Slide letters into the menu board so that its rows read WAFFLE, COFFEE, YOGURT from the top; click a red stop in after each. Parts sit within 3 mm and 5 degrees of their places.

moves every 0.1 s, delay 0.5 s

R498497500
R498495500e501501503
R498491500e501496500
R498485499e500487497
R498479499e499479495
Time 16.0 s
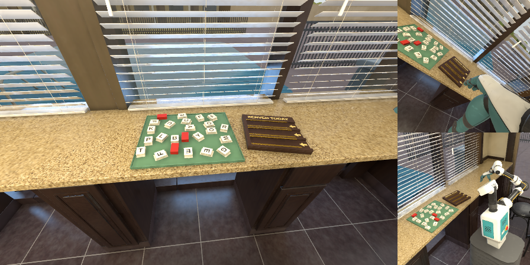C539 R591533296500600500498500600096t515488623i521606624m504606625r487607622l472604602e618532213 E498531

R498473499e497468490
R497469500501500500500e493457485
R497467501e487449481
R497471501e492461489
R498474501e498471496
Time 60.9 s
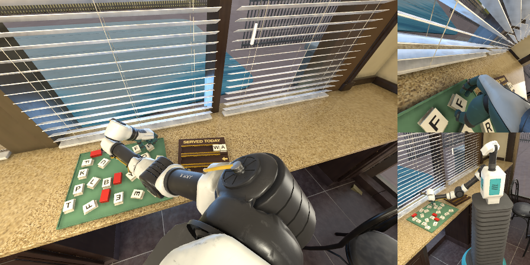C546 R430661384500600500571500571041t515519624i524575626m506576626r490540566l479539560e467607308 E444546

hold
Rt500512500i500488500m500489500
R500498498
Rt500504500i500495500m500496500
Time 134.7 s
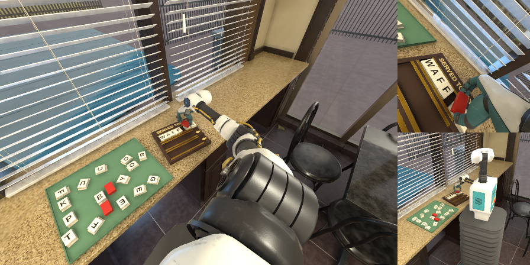C546 R483652422500600500423500564047t515515624i524577625m507577625r490543556l478542551e537599335 E444546

hold
hold
hold
hold
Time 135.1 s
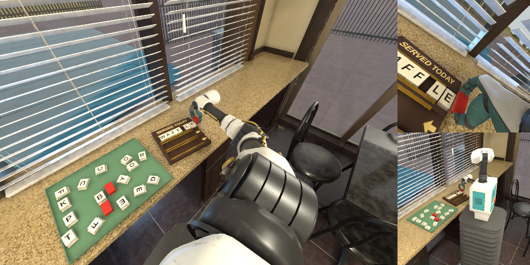C546 R495654430500600500444500583047t515515624i524577625m507577625r490543556l478542551e539598335 E444546

R499499498
hold
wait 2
R500499499
R500500499
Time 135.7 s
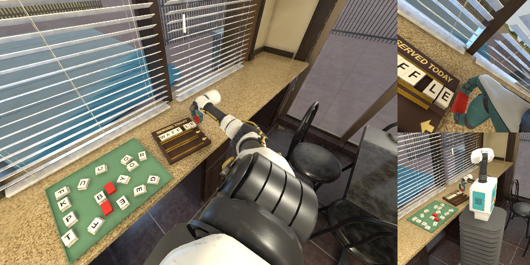C546 R496654430500600500445500584047t515515624i524577625m507577625r490543556l478542551e539598336 E444546

R500501498501500500500
R500502498
R497502496
R493501494
R488499491
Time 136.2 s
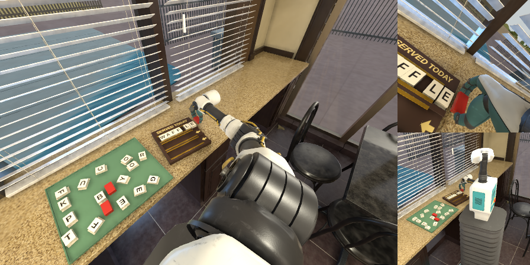C546 R496655431500600500445500584047t515515624i524577625m507577625r490543556l478542551e538598336 E444546

R486499489
R484498488
R485498488
R488498490
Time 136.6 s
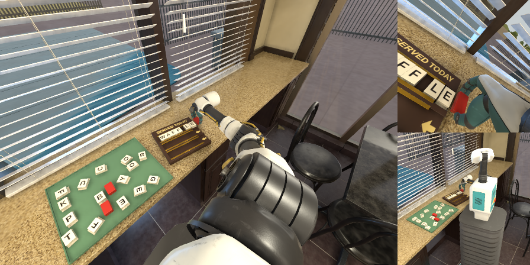C546 R495656430500600501445500584047t515515624i524577625m507577625r490543556l478542551e538599335 E444546

R491498493
R495498495
hold
hold
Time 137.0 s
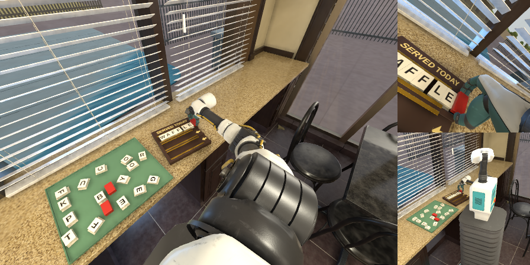C546 R489656426500600501445500584047t515515624i524577625m507577625r490543556l478542551e538602333 E444546

hold
hold
R500498499
R500499499
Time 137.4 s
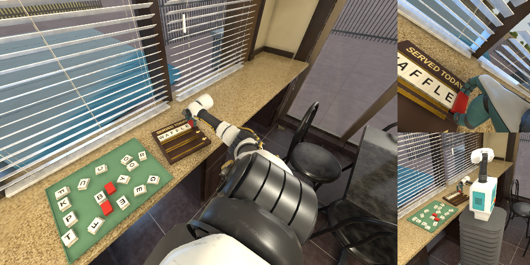C546 R487656424500600501445500584047t515515624i524577625m507577625r490543556l478542551e537603332 E444546

R500500499500499500500
R500501499
R500502499
R500502498
R500501498
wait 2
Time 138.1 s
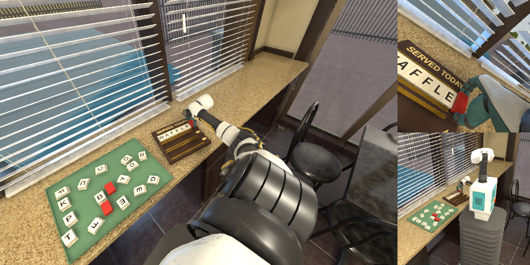C546 R487657425500600500444500583047t515515624i524577625m507577625r490543556l478542551e537603332 E444546

hold
Rt501511499i500494500m500494499
Rt499500500i500499500m500499500
Rt500498500i500502500m500502500
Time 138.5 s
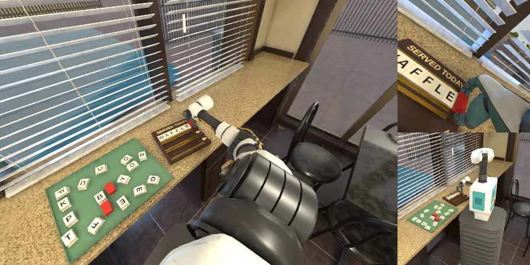C546 R487658425500600500444500583047t515515624i524577625m507577625r490543556l478542551e536603332 E444546

Rt500496500i500504500m500504500
Ri500504500m500504500
Rm500503500r500499501l500500501
Rt501500500r500498504l500498503
Rt500501500r500499503l500499503
R500497499t500501500r500499506l501498505
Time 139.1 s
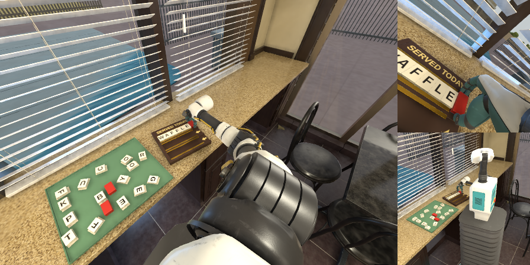C546 R487658425500600500444500583051t514513625i524579626m507579625r490543556l478542551e536603332 E444546

R500495499r500499505l500500503
R500492498r500500504l500500503
R500490498r500500502l500500502
R502491495r500500502
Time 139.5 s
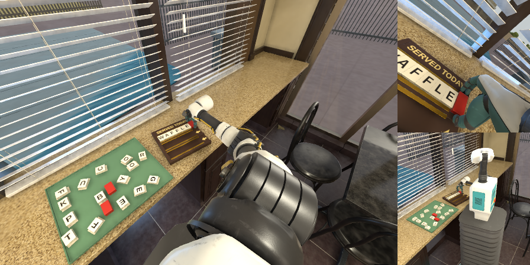C546 R487658425500600500444500583056t515511625i524582626m507582625r490541559l478541553e536603332 E444546

R506494491
R510497485l501500501
R513498482
R511499482l500499501
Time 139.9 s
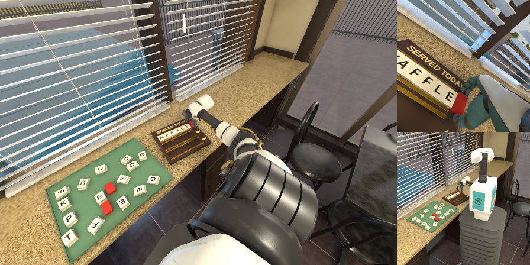C546 R487656425500600500444500583056t515511625i524582626m507582625r490541564l478540558e537603333 E444546

R507500487
R503501493
hold
hold
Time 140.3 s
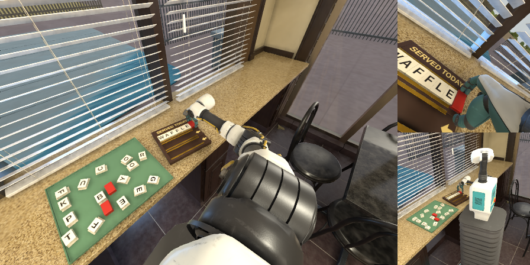C546 R490655421500600501444500583056t515511625i524582626m507582625r490541566l479540559e546600331 E444546

hold
Rm499501500
hold
R499502499i500501500
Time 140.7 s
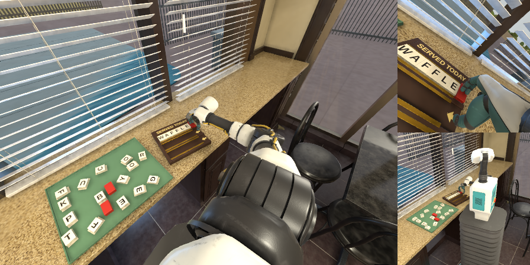C546 R492656417500600501444499583056t515511625i524582626m507582625r490541566l478539560e551597331 E444546

R499505499
R500507498
R500510498i500502500
R500513498
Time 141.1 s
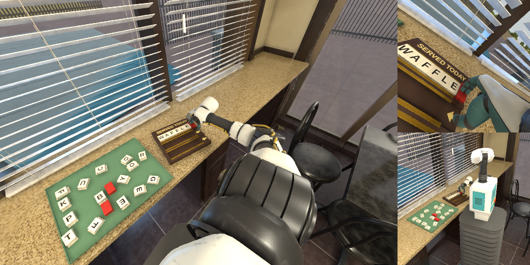C546 R492656417500600501444499583056t515511625i524582626m506582625r490541566l478539560e551597331 E444546

R500515498m501501501
R501517498i500503500
R502518498m501503502
R501517497496501498500i500505501
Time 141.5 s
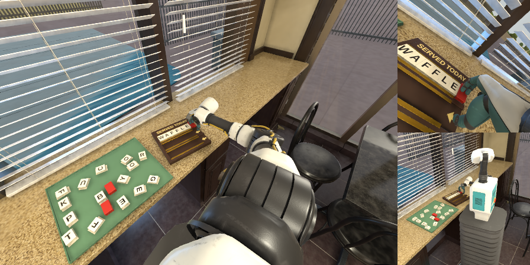C546 R492656418499600502444498583055t515511625i524581625m506582625r490541566l478539560e550598331 E444546

R501517497m501505502
Ri500506502
Ri500507502m502506503
R502517497i500508501m502507503
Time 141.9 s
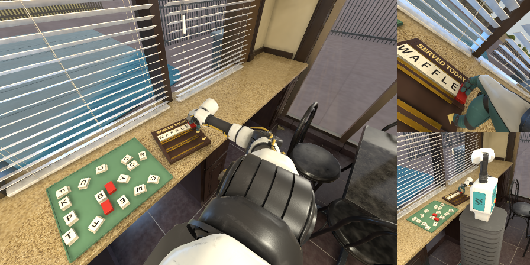C546 R491657420498600504444496583053t515511625i524579624m506580624r490541566l478539560e549599332 E444546

R502515497t500505500i500498501m501497502
R501510497i500497501m500496501
R501504497t500505500
R501499496i500499500m500499500
R498494494t501509499i500495499m500495499r500500499l501501498
R491489491498501498500t501516497i499491498m500492498r500500497
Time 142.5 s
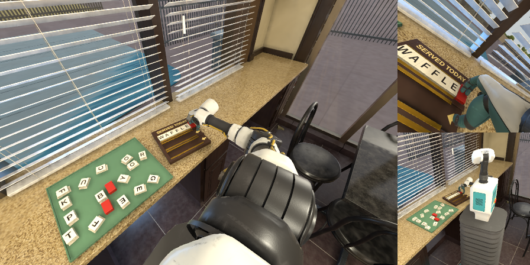C546 R491657420497600504444495583053t515511625i524579625m506580625r490541566l478539560e549600332 E444546

R478487486499502499500t501516496i499491498m500491498l501501497
R465489480499503499500t499493501i500504501m500503501r500500502l500500501
R451494473499505499500r500500502
R441497468499506499500i501506501r500500502
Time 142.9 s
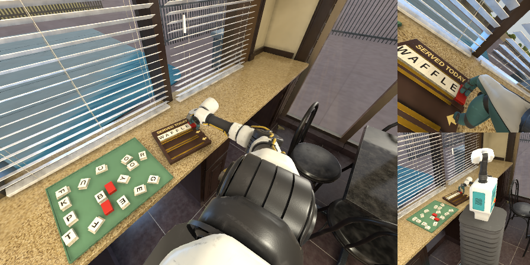C546 R492656418499600502445498583045t515517625i524577626m506577625r490541566l478539560e551598330 E444546

R434499464499507499500
R428499462499507499500
R426499460499507499500
R426499460499507498500
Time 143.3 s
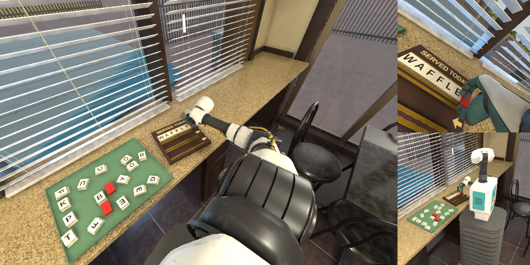C546 R482653413500600500447500585032t515525623i523572625m506572624r490540565l479540558e544604328 E444546

R429500461499507499500
R433500463499506499500
R442501467499505499500
R452501472500505499500
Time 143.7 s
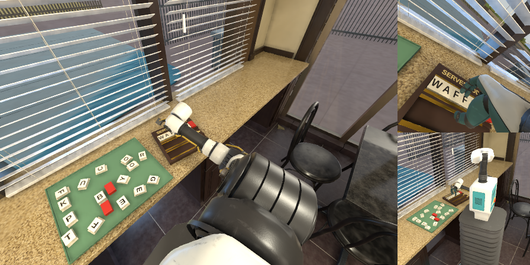C546 R457653399501600498456502590043t515518625i524576625m506575625r490541566l479539559e516620318 E444546

R464501478500504500500
R478500486
R489499493500501500500
R496499497
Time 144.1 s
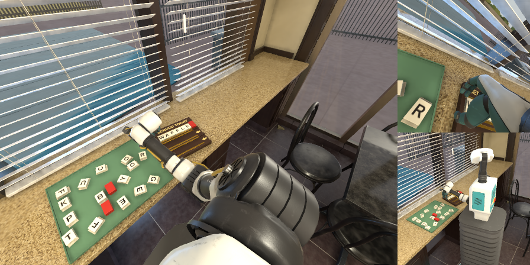C546 R430653386502600496464504593043t515518625i524576625m506575625r490541566l479539559e489622306 E444546

hold
hold
hold
hold
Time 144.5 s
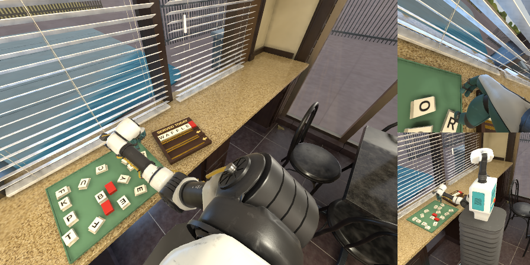C546 R417654379503600496468505595043t515518625i524576625m506575625r490541566l479539559e480619301 E444546

hold
R501498499
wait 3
B501504505
B503516519
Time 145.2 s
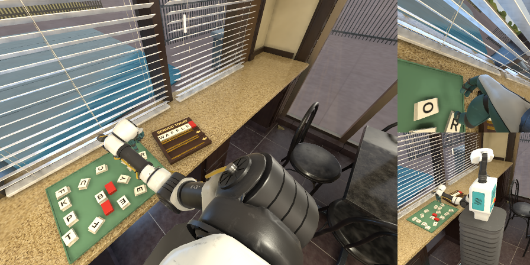C546 R417654378503600496468505595043t515518625i524576625m506575625r490541566l479539559e479619301 E444546

B506530537
B508540550
B508542552
B507536543
B504521525
hold
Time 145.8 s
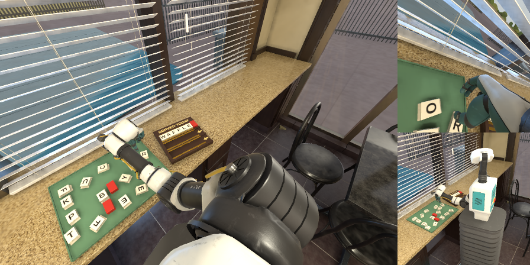C546 R416654377502600495468505595043t515518625i524576625m506575625r490541566l479539559e474619297 E444546

hold
hold
hold
R494498495
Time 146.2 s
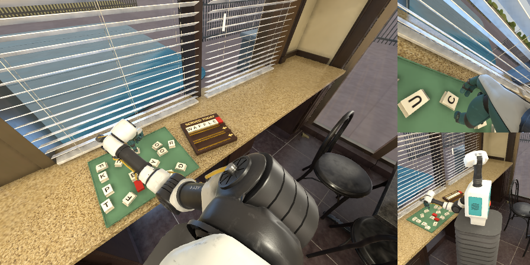C546 R418654379504600496468505595043t515518625i524576625m506575625r490541566l479539559e481619302 E444546

hold
hold
hold
hold
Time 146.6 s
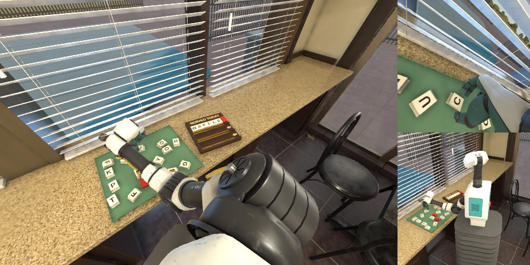C546 R417654378502600496468505595043t515518625i524576625m506575625r490541566l479539559e478619300 E444546

hold
hold
R500499500501500501500
R500500503502500501500
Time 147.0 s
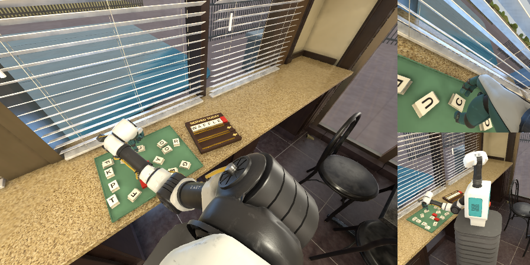C546 R417654378503600496468505595043t515518625i524576625m506575625r490541566l479539559e480619302 E444546

R502505506503500502500
R503510507503500502500
R502515504
R501515501
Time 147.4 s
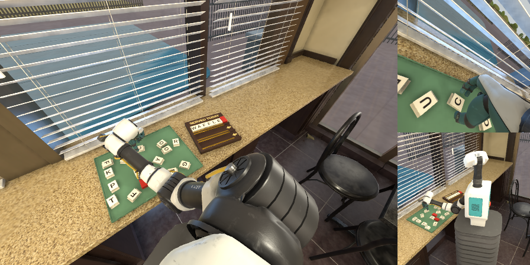C546 R417654378503600496468505595043t515518625i524576625m506575625r490541566l479539559e479619301 E444546

R500512499
R500509498501500500500
hold
hold
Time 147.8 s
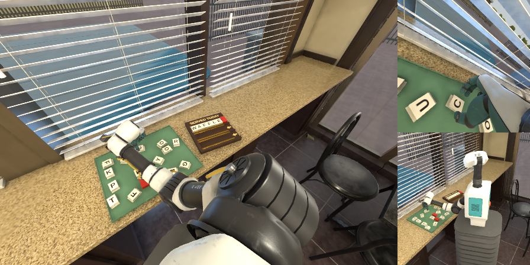C546 R417657381500600499468501595043t515518625i524576625m506575625r490541566l479539559e481620302 E444546

hold
Rt500507500i500494500m500494500
Rt500513500i500488500m500488500
Rt500506500i500494500m500495500
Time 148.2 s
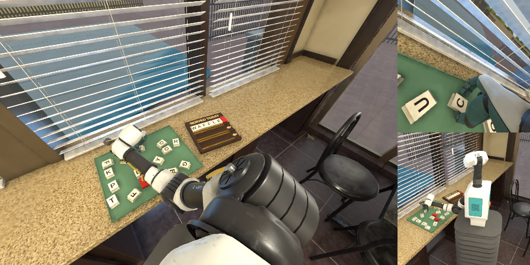C546 R417662382500600500468500595043t515518625i524576625m506575625r490541566l479539559e481621301 E444546

Rt501506498m500499499
Rt501513497i499497499m500497498r500500497l500500498
Rt502518495i499494498m500493497
Rt501516496i499492498r500500497l501500497
R500492499t501517496i499491498m500491498r500500497
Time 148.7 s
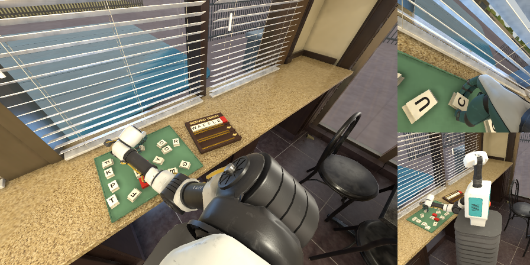C546 R417662381500600500468500595030t515523625i524569626m506569626r490541566l479539559e481621301 E444546

R501485499t501516496l501501498
R502476499i499491498m500491497r500500497l500500498
R505474500500501500500l500500498
R513479503500504500500r500500497l500500498
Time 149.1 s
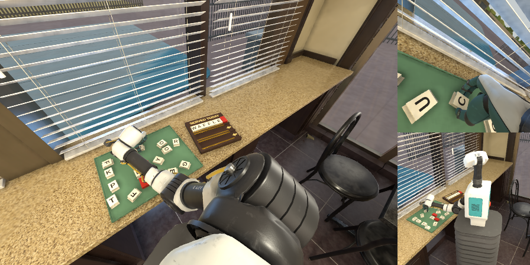C546 R417662381500600500468500595029t515526624i524570625m506570625r490541563l479540557e481621301 E444546

R522487506500507500500
R533494509500511500500r499501498l500501498
R542497512500514500500
R551498515500517500500
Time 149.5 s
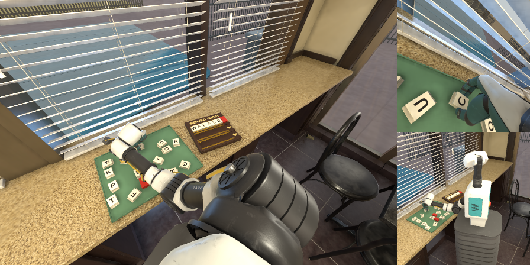C546 R418657381500600500468500595029t515526624i524569625m507569625r491540560l479540554e482620302 E444546

R558499517500519500500r500501499l500501499
R564498519500522500500
R568499520500523500500
R573498522500525499500r500502499
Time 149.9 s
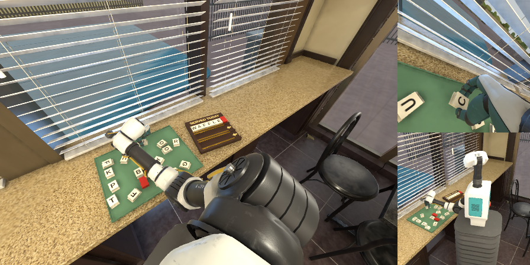C546 R427653384500600500479500598029t515526624i524569625m507569625r490541557l479541552e489622304 E444546

R577498523500526499500
R578498523500526500500
R579498523500526500500
R579498524500527500500
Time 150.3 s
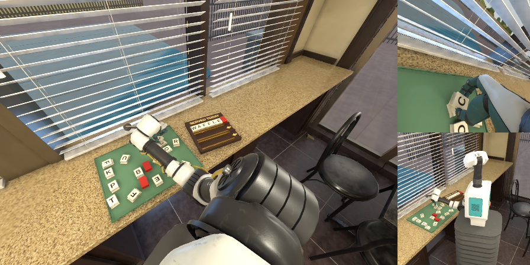C546 R450653391499600500505500600029t515526624i524569625m507569625r490542556l478542551e505624310 E444546

R578498524500527499500
R575498523500526499500
R572498521500524499500
R567497520500523500500
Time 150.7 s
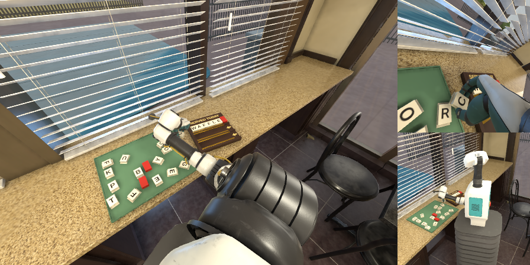C546 R479653400499600500538500592029t515526624i524569625m507569625r490543556l478542551e527619319 E444546

R563498519500521500500
R557498517500519500500
R550499514500517500500
R540499511500514500500
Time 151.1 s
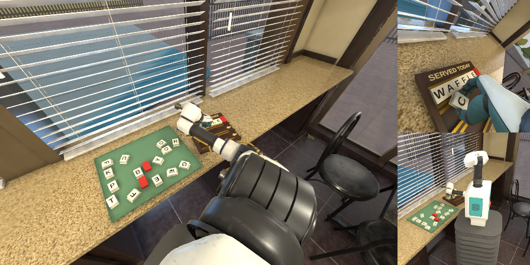C546 R509653409500600500568500573029t515526624i524569625m507569625r490543556l478542551e544606327 E444546

R532500509500511499500
R520500505500507499500t502517496m499491497
R511500502500504499500
R504499500
